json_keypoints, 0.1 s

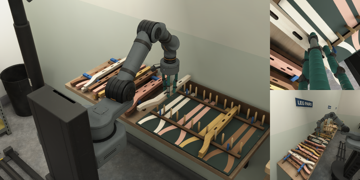R 630 69 117, 0 1 -100, 0 -100 -1, 44. Base. Camera -539 -813 1159, 59 57 -57, 67 -74 -5
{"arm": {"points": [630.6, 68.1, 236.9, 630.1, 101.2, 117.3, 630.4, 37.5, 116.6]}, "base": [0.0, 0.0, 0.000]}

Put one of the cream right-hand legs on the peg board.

{"arm": {"points": [630.5, 65.8, 235.1, 629.9, 92.6, 115.3, 630.1, 40.5, 115.0]}}
